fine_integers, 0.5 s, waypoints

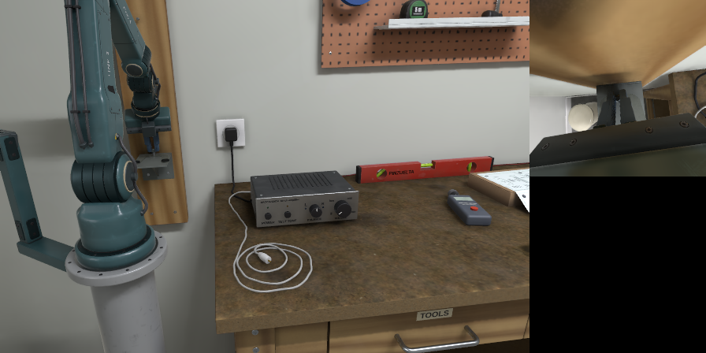R 332 221 1008, 37 35 -86, 68 -74 0, 9. Camera -396 -538 1271, 82 46 -34, 48 -88 -3
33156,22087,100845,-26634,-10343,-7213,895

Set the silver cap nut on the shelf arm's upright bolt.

33260,22059,100741,-29356,-4046,-7894,643
